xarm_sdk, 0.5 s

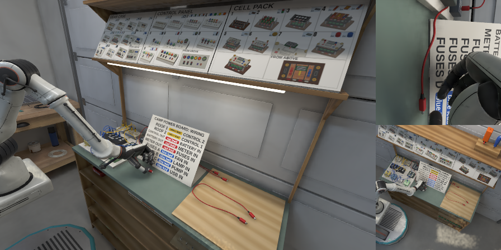R 565 -396 34, 36 -68 -64, 90 44 3, 12, tips 24 43 155, 25 91 157, 8 61 105, -14 57 94, -30 55 85. Base. Camera 2 -977 662, 77 49 -40, 56 -83 6
arm.set_servo_cartesian([565.3, -395.6, 33.9, 177.6, 49.9, 114.6])
arm.set_gripper_position(77)
arm.move_thumb(24.5, 42.5, 154.7)
arm.move_index(25.1, 90.8, 156.9)
arm.move_middle(8.4, 61.5, 105.2)
arm.move_ring(-13.8, 56.9, 94.0)
arm.move_little(-30.0, 55.3, 84.5)
base.move(0.0, 0.0, 0.0)

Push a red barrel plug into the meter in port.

arm.set_servo_cartesian([565.9, -396.3, 5.0, 180.2, 50.1, 116.3])
arm.set_gripper_position(76)
arm.move_thumb(24.5, 42.4, 154.6)
arm.move_index(25.0, 90.9, 156.9)
arm.move_middle(8.3, 61.5, 105.3)
arm.move_ring(-13.9, 57.0, 94.1)
arm.move_little(-29.6, 55.3, 84.5)
base.move(-0.1, 0.0, 0.0)
